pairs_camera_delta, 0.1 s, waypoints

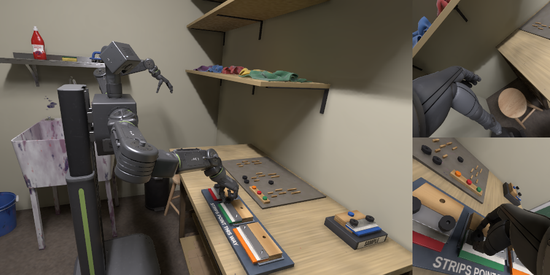R 88 246 876, -5 95 31, 99 2 11, 11, tips 7 22 104, 15 53 105, 6 38 59, -8 35 52, -18 34 47. L -286 -314 1506, -6 95 31, -92 7 -39, 81, tips 13 10 103, 18 -89 104, 3 -90 105, -11 -90 102, -24 -88 86. Base. Camera 559, 6 -95 -31

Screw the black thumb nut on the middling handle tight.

R: position x=-1 y=-1 z=+0 rotation rx=+0.2 ry=-0.3 rz=+0.2 grip=-1 thumb thumb_x=+6 thumb_y=-1 thumb_z=+0 index index_x=-3 index_y=+3 index_z=+0 middle middle_x=+0 middle_y=+0 middle_z=+0 ring ring_x=+0 ring_y=+0 ring_z=+0 little little_x=+0 little_y=+0 little_z=-1 | L: position x=-1 y=+0 z=+0 rotation rx=+0.0 ry=+0.0 rz=-0.1 | base forward=+0 left=+0 turn_left=+0.0
